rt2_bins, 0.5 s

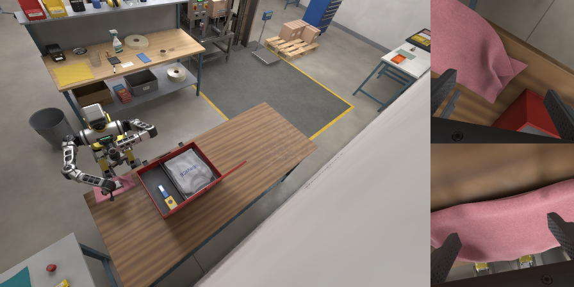R 505 -65 62, -26 -1 -97, 4 -100 0, 108. L 388 30 109, 26 2 -97, -38 92 -9, 110. Base. Camera 1281 107 1512, -45 39 -80, 51 85 13

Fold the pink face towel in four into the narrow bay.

0 128 128 128 128 128 128 4 138 86 110 139 130 86 0 128 128 128
